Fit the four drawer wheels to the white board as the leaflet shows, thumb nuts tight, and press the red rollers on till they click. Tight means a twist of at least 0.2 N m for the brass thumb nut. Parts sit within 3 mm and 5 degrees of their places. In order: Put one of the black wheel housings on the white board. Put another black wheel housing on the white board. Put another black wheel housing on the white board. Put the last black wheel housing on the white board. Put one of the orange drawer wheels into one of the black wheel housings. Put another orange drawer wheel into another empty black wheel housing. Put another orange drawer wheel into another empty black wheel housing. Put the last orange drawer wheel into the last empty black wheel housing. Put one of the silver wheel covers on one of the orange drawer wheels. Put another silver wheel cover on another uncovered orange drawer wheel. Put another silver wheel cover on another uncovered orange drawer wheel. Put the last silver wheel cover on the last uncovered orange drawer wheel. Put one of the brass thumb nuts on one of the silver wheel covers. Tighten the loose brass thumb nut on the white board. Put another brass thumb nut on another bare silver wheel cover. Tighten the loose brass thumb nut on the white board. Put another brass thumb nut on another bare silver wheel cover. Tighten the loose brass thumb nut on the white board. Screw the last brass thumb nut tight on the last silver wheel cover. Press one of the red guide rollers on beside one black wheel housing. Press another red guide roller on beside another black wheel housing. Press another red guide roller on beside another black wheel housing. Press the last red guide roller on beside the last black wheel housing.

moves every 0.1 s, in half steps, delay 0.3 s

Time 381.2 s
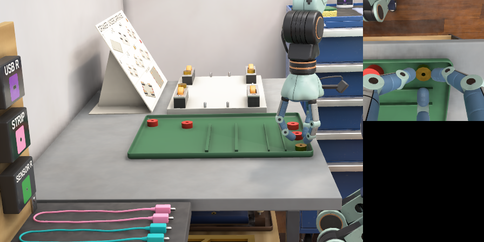C517 R567612583500600500442500418026t500479646i518511646m482510645e599486633

Rt500498500i501500500m498502500
R498506500502498500500m498502500
R498510500502496500500
R498510500
R500508500
R500506500
hold
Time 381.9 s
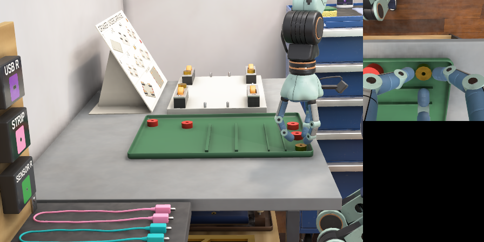C517 R567613584500600501443501417031t500476646i520512646m480512646e599486633

hold
hold
R502502500
R502506500
R502510500
R502512500
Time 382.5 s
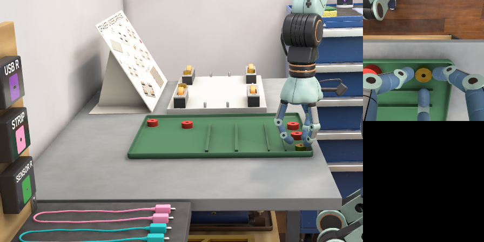C517 R566615584500600501444500417031t500476646i520512646m480512646e598487632

R500510500
R500510500
hold
R500504500
hold
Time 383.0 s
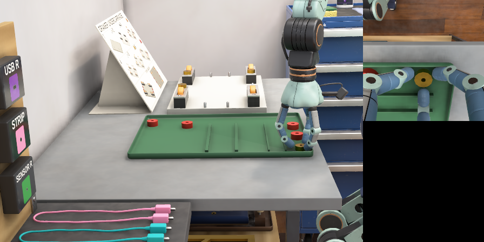C517 R567617584500600501444501417031t500476646i520512646m480512646e597488631

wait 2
Rt500504500i496498500m503498500
hold
Rt500504500i496498500m503498500
Rt500504500i499499500m504498500
Rt500502499i497498498m503498499
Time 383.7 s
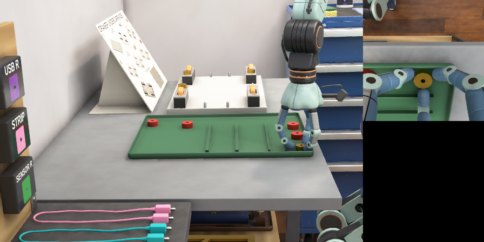C517 R567618584500600501444500417030t500477646i519511646m480512646e597488631

Rt500505497i492495496m507496496
Rt500507496i490494495m508495495
Rt500507497
hold
Rm507496497
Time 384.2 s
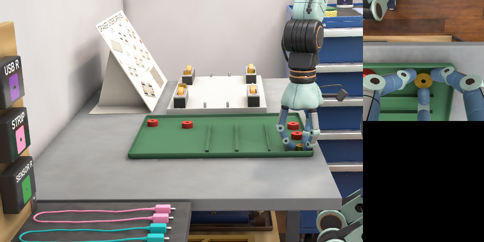C517 R567618584500600501444500417023t500480646i517510646m483510646e597488631

hold
hold
R498490518500492500500
R494476539500482500500
R487462570500468500500
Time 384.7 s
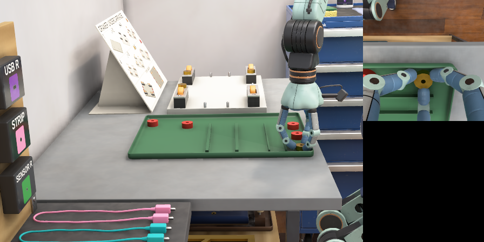C517 R567618584500600501444500417022t500481646i516509646m484510645e597488631

R482454598500456500500
R479450621500448500500
R479450629502446500500t500508497i489494495m509494496
R478450633502446502500t500509496i488493494m510493495
R476454635502446502500i487493493
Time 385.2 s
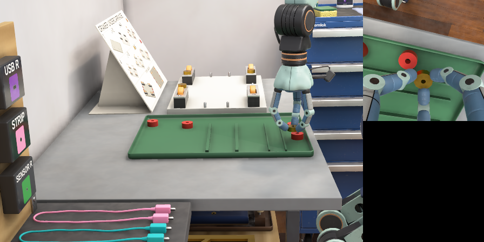C517 R564609601500600500468500405022t500481646i516509646m484510646e600482642

R478470637502448500500m511493494
R478486637504450500500
R476496637504450500500i488493494
R476498637504450500500
R476500637502450502500
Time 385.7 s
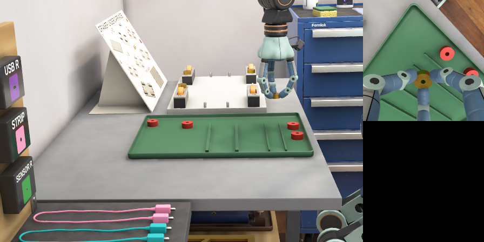C517 R558599637500600499517499402022t500481646i516509646m484509645e612473662

R476500635502452502500
R478500635504450500500
R479500627504450500500
R481502607504458500500
R486502582504468502500
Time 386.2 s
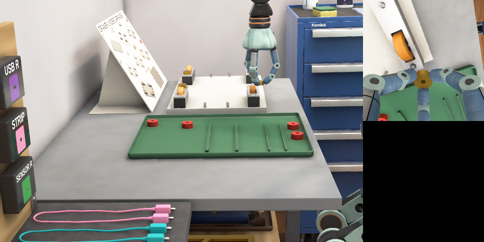C517 R552598673500600498559499420022t500481646i516509646m484509645e613473669

R491500547502482502500
R496500521502492500500t500508497i490495495m509495496
R499500506t500507497i491495496m507495497
Rt500506497i492496496m506496497
hold
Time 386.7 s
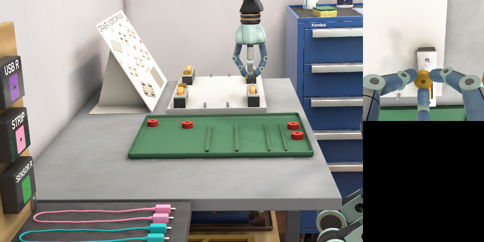C517 R549598694500600499580500441022t500481646i516509646m484509645e609475675

Rm507496497
R500500502
R502504504
R503508506
R505508506
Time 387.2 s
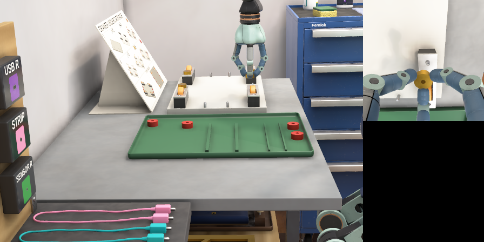C517 R549598695500600500581500441022t500481646i516510646m483509646e608475675

R505508506
R505508506
R505508506
R505508508
R505508508
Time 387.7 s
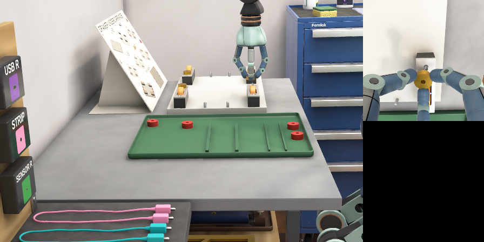C517 R550600696500600500581500441022t500481645i516510646m483510646e607476675

R504508504
R502510502
R500510500
R500512500
R500512500
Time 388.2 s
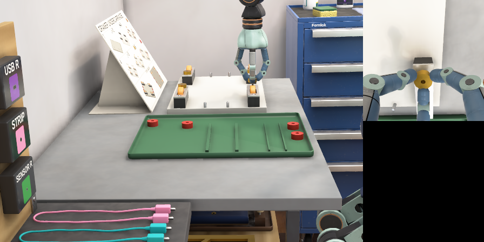C517 R551603698500600500581500441022t500481645i516510646m483510646e606476676

R500508500
Rt500506498i492494496m508495496
Rt500507498i491493496m510494495
Rt500508497i489493495m511493494
Rt500509496i488492494m512493494
R500502500500520500500
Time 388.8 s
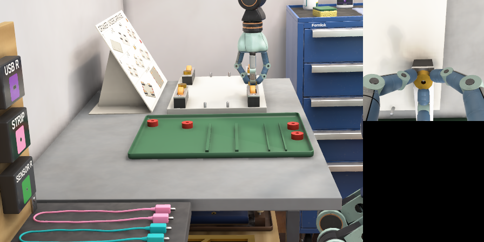C517 R551605698500600500581500441022t500481646i516509646m484510646e605477677

R500504500500550500500
R500504500498580500500i488493494
R500502500498604500500
R500502500498616500500
R502502500500618500500i487494494m510492495
R502502500500620500500
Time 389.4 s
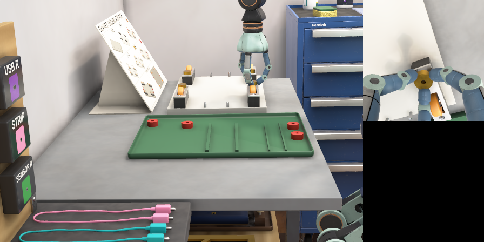C517 R551605698500600500548500412021t500481645i516508646m485510645e605477677

R502504500498620500500
R500504498498620500500
R500502498498620500500
R500502498498620500500
R502504498498618500500
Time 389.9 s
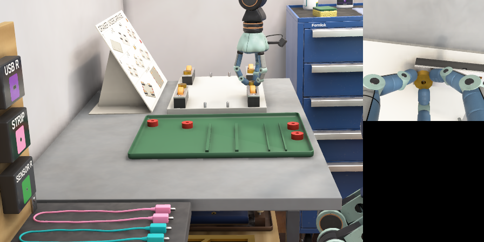C517 R551605698500600500444500417021t500481645i516509646m484510646e605477677

R500504498498618500500i488495494m511492494
R500502498498618500500
R500502498498620500500
R500504498498618500500
R500504498498620500500
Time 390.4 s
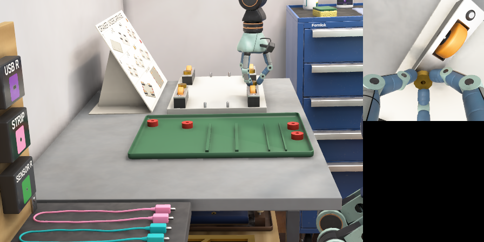C517 R551605697499600500401499514021t500481645i515509645m484510646e605477677

R500502498498618500500
R500502498498618500500
R498504498500620500500
R498504498500620500500
R498502500498618500500
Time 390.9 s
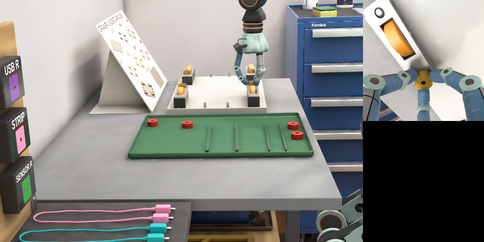C517 R551605697500600500467500594021t500482645i515510645m484510646e605477677

R498502500498620500500
R500504500498622500500
R500504500500618502500
R500502500500620500500t500507498i489494495m510492495
R500502500498606500500t500503499i495498498m505496498
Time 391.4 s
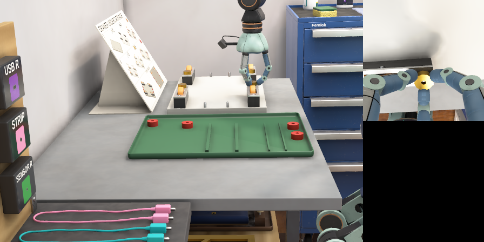C517 R551605698501600500570499572021t500482645i516510645m484510646e604477677

R498504500498586500500t500500499i500501500m499500500
R500502498500534500500t500498499i502501500m498501500
R500500498500472500500i501501500
R500500498500424500500t500499500
R500500500500396500500
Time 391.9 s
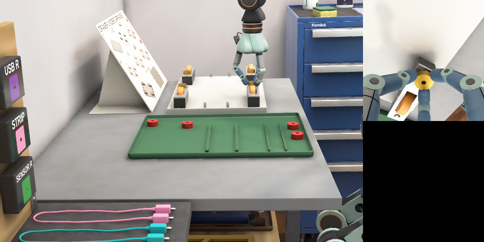C517 R551605698500600500599500489024t500481645i517510646m483511646e604477677

R500500500502384500500
R500500500502380500500
R500498500500380500500
R500500500500380500500
R500500500500382500500
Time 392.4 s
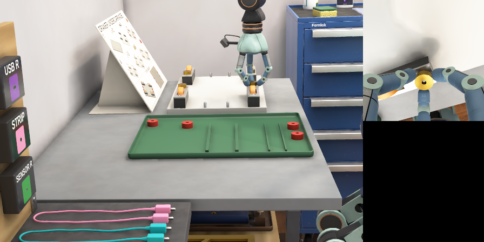C517 R551605697500600500576499565026t500479645i518512646m482511646e604477677

R500500500500380500500
R500500500500380500500
R500500500502380500500
R500500500502380500500
R500500500500382500500
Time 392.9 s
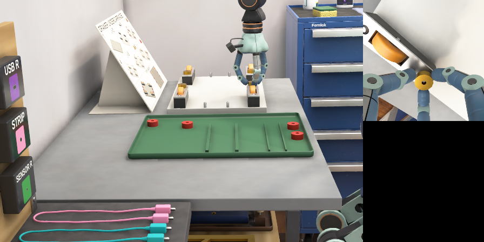C517 R551605697500600500474500597026t500479645i518511646m481511646e605477677

R500500500500382500500
R500500500502382500500
R500500500502382500500
R500500500502382500500
R498500500500380500500
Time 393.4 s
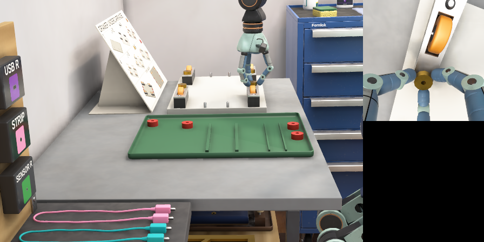C517 R551605697500600500402500519026t500479645i518511646m481511646e605477677

R498500500500380498500
R500500500502382500500t500501500
R500500500502380500500
R500500500502382500500
R500500500502382500500t500502500
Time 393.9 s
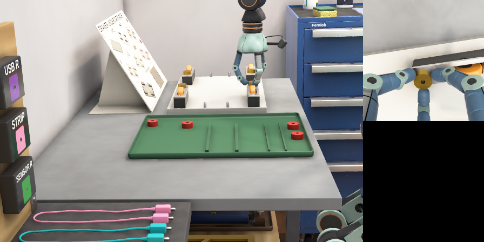C517 R551605697500600500440500420027t500479645i518511646m481511646e605477677

R500500500500380500500
R500500500500382500500
R500500500502394500500t500501499
R500500498502416500500t500501499
R500504498500446500500
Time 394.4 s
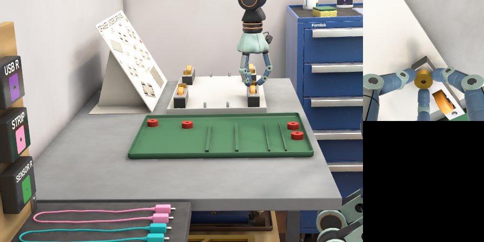C517 R551605697500600500545500411026t500480646i518511646m481511646e605477677

R500506500500478500500
R500506500
hold
hold
R500498500
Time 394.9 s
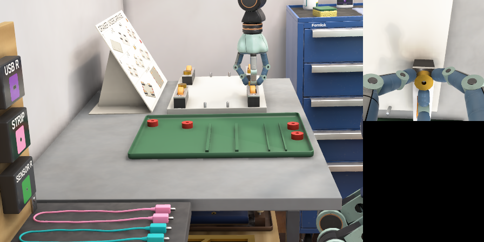C517 R551606697500600500585500447026t500480645i518511646m481511646e604477677

R500496500
hold
Rt500497501i497497500m502498501
hold
Ri501500500m502498501
R500500500t500501500i498499499m501499499
Rt500505499i493496497m506497497
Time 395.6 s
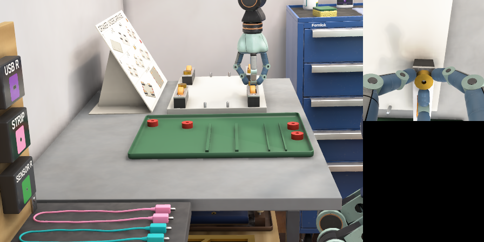C517 R551605697500600500584500446026t500479645i518511646m482511646e604477677

Rt500509497i488493494m511494494
Rt500509496i487492493m512493493
Rm511494494
R500500500500504500500t500507497
R500500500500530500500i488493494
R500498500500560500500
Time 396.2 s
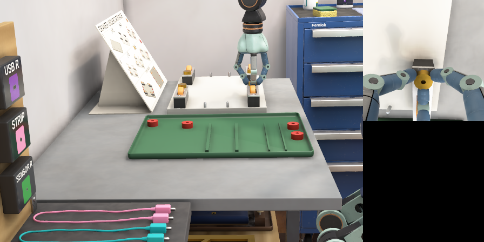C517 R551606697500600500584500446022t500480645i516510646m484509645e604477677

R500498500498588500500
R500500500498608500500
R500500500500616500500
R500500500500618500500
R500500500498618500500
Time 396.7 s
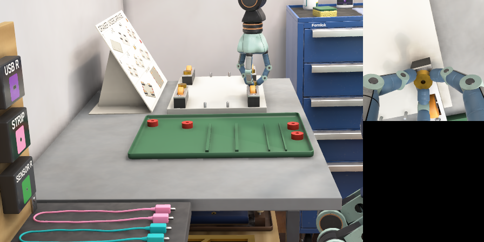C517 R551606697500600500555500417022t500480645i516509645m485509645e604477677

R500500500498618500500
R502500500498620500500
R502500500498622500500
R502500500498620500500
R502500498498620500500
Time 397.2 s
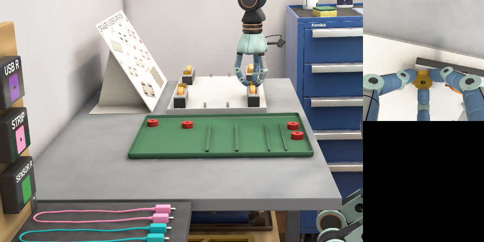C517 R551606697500600500452500413021t500480645i516509645m485509645e604477677

R502500498500620500500
R502500498498618500500i488495495
R502500498498618500500
R502500498498618500500
R500500498498620500500
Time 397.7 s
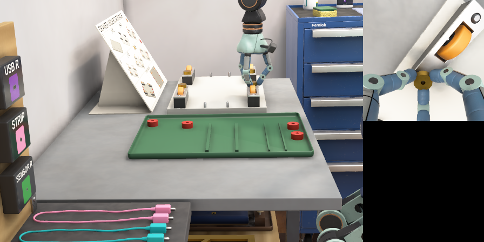C517 R551606698500600500400500507021t500480645i516509645m484509645e604477677

R500500498498620500500
R500500498498620500500
R500500498500620500500
R500500498500618500500
R500500498498620500500
